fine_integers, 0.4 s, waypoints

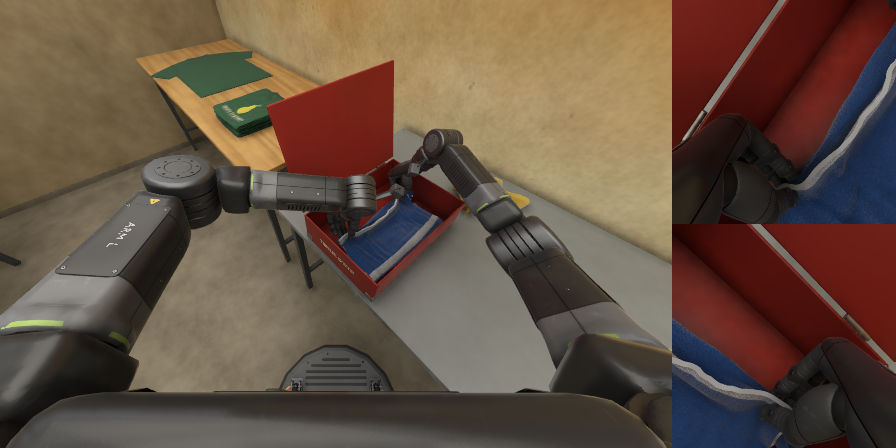R 609 -213 60, -15 -16 -98, 66 72 -22, 1, tips 24 34 124, 22 53 127, 5 47 126, -13 47 121, -28 50 109. L 456 -41 61, -20 -7 -98, -92 -33 22, 2, tips 11 -32 124, 21 -47 125, 3 -49 127, -13 -49 123, -27 -49 110. Base. Head 0 52. Camera 80 -2 601, 60 0 -80, 0 -100 0
60944,-21341,6030,-11010,-28412,3102,100,2359,3432,12444,2222,5338,12659,469,4725,12584,-1299,4657,12143,-2800,4958,10876,45611,-4091,6114,24210,-16989,-1866,179,1051,-3169,12408,2121,-4747,12472,325,-4949,12685,-1269,-4879,12254,-2720,-4903,10961,0,0,0,11,8995

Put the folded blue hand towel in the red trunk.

61989,-20568,4538,-10992,-28342,3471,28,2091,7517,10250,1751,2449,11200,506,3510,11837,-1288,4725,12126,-2785,4947,10871,46636,-3144,4519,24045,-16854,-2045,33,2038,-7511,10186,1783,-2497,11205,574,-3522,11788,-1227,-4763,12168,-2711,-4900,10961,-3,-21,-1,8,8979
